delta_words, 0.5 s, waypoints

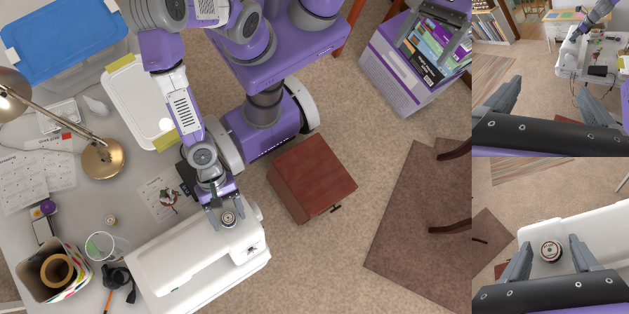R -18 943 131, 27 76 -59, -91 0 -42, 62. L 410 705 472, -49 49 -72, -68 31 67, 94. Camera 1272, 0 95 30, 100 0 0

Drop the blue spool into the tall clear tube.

R up 1 tipaway 0 close 40
